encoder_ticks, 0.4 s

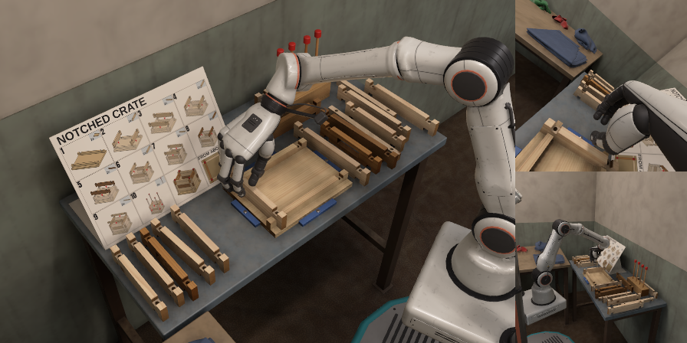R joints 4 19 99 32 71 -122, 629 125 914, 5 12 -99, 31 94 13, 25, tips 21 43 176, 34 89 178, 8 89 178, -14 57 94, -30 55 85. Torso joints 401. Base. Camera 134 920 1925, 35 -60 -72, -87 -50 0
2096,2266,3170,2408,2858,663,25,21,43,176,34,89,178,8,89,178,-14,57,94,-30,55,85,401,0,0,2048

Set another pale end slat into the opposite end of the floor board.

2012,2332,3133,2576,2789,654,25,21,43,176,34,89,178,8,89,178,-14,57,94,-29,55,85,401,0,0,2048
